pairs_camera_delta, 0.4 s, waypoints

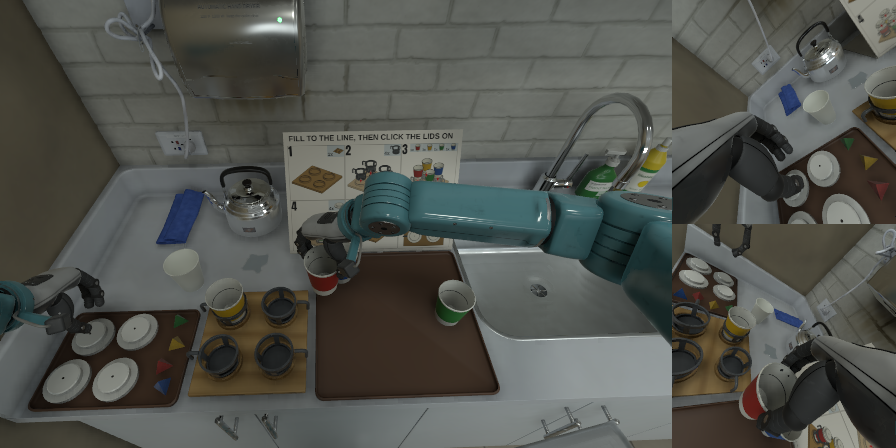R -24 69 612, 0 68 73, -79 -45 42, 63, tips 15 6 125, 24 85 125, 6 85 125. L -420 152 558, 0 68 73, 21 71 -67, 32, tips 15 -23 124, 23 -70 125, 6 -70 125. Base. Head -12 47. Camera 675, 0 -68 -73

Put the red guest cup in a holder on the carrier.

R: position x=-95 y=+51 z=-33 rotation rx=+0.0 ry=-0.1 rz=+0.0 grip=-1 thumb thumb_x=+1 thumb_y=+0 thumb_z=+0 index index_x=+0 index_y=+0 index_z=+1 middle middle_x=+0 middle_y=+0 middle_z=+1 | L: position x=+0 y=+0 z=+0 rotation rx=+0.0 ry=+0.0 rz=+0.0 grip=-1 thumb thumb_x=+0 thumb_y=+0 thumb_z=+0 index index_x=+0 index_y=+0 index_z=+0 middle middle_x=+0 middle_y=+0 middle_z=+0 | base forward=+0 left=+0 turn_left=+0.0 | head pan=+0.0 tilt=-0.1
